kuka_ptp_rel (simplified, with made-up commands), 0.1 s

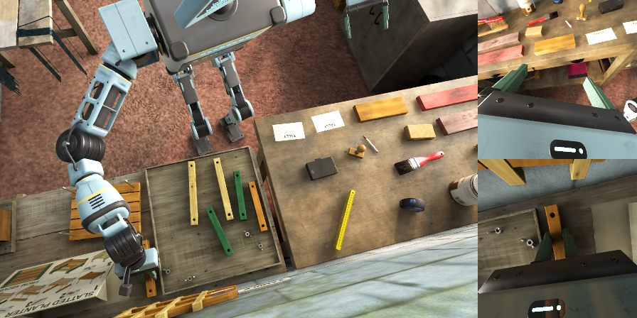R joints 94 54 -55 69 -119 70 22, 675 -498 24, 43 -9 -90, -19 -98 0, 21. L joints -6 29 91 137 97 -88 133, 255 520 183, 81 -11 -58, -39 -84 -39, 110. Torso joints 313. Base. Camera 730 -250 964, -28 17 -94, 44 90 3

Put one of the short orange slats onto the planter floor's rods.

R: PTP_REL {A1 0.30, A2 0.28, A3 0.08, A4 0.88, A5 0.00, A6 0.72, A7 0.48}
R: GRIP(0.3)
